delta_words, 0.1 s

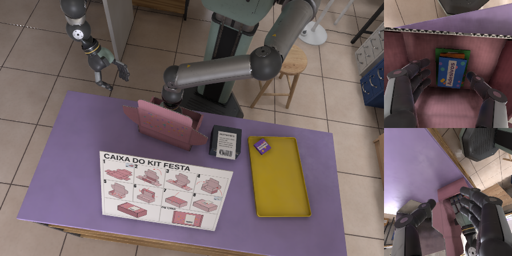R -203 898 635, 42 88 -22, 67 -14 73, 49, tips 0 -34 145, 23 32 147, 0 32 147, -23 32 147. L 9 1035 537, -2 100 0, 93 2 -36, 74, tips 0 48 145, 23 -43 147, 0 -43 147, -23 -43 147. Base. Camera 1899, 9 89 44, 99 -10 0

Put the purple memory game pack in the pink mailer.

R right 0t500500500i500500500m500500500r500500500 L up 33 near 1 close 1t500498500i500500500m500500500r500500500 B500500500
